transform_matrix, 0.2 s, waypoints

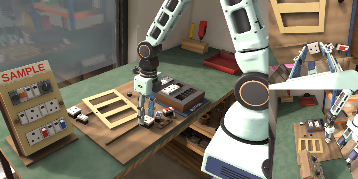R 387 -9 58, 0 1 -100, -7 -100 -1, 54. Base. Camera -5 668 611, 48 -73 -49, -83 -56 2
matrix: 0.998 -0.067 0.000 0.387 -0.067 -0.998 0.006 -0.009 0.000 -0.006 -1.000 0.058; gripper: 0.054
base: 0.000 0.000 0.000

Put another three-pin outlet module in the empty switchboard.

matrix: 0.998 -0.057 -0.005 0.387 -0.057 -0.998 0.002 -0.009 -0.005 -0.002 -1.000 0.059; gripper: 0.036
